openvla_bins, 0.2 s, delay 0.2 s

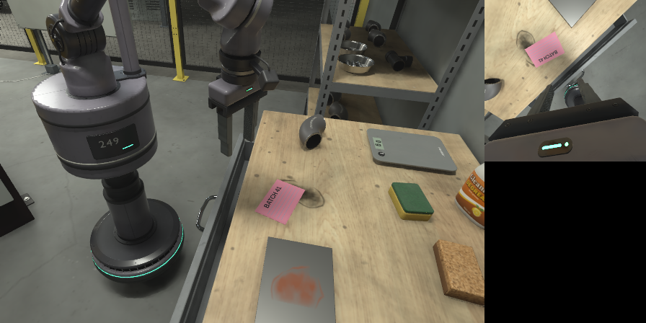R -9 -41 608, -3 74 67, -68 48 -56, 57. Camera 1410, 3 -78 -63

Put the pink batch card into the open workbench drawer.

159 149 140 140 170 130 132
